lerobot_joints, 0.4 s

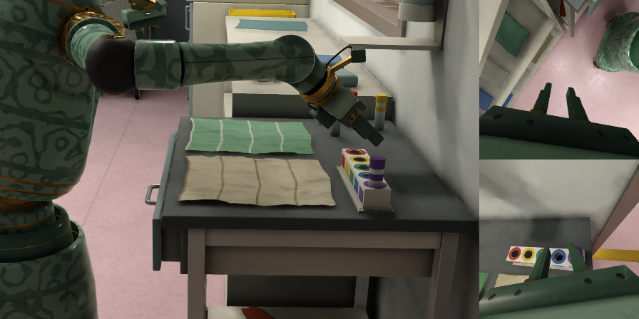R joints 99 107 -80 98 -103 49 -9, 501 -653 909, 73 -15 -66, -20 -98 0, 34. L joints 110 52 -68 137 -130 132 -53, 422 198 921, 17 0 -99, -99 0 -17, 30. Torso joints 153. Base. Camera -284 -1596 1258, 46 83 -32, 88 -48 3
{"right_j1.pos": 99.2, "right_j2.pos": 107.5, "right_j3.pos": -80.3, "right_j4.pos": 98.3, "right_j5.pos": -103.1, "right_j6.pos": 49.1, "right_j7.pos": -8.7, "right_grip.pos": 31, "left_j1.pos": 109.8, "left_j2.pos": 52.1, "left_j3.pos": -68.2, "left_j4.pos": 136.9, "left_j5.pos": -130.5, "left_j6.pos": 131.6, "left_j7.pos": -53.4, "left_grip.pos": 27, "t1.pos": 152.6, "forward.pos": 0.0, "left.pos": 0.0, "turn_left.pos": 0.0}

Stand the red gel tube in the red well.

{"right_j1.pos": 98.8, "right_j2.pos": 101.8, "right_j3.pos": -77.7, "right_j4.pos": 111.9, "right_j5.pos": -123.7, "right_j6.pos": 56.7, "right_j7.pos": 14.9, "right_grip.pos": 31, "left_j1.pos": 109.6, "left_j2.pos": 52.2, "left_j3.pos": -68.2, "left_j4.pos": 136.9, "left_j5.pos": -130.5, "left_j6.pos": 131.5, "left_j7.pos": -53.4, "left_grip.pos": 27, "t1.pos": 153.1, "forward.pos": 0.0, "left.pos": 0.0, "turn_left.pos": 0.0}
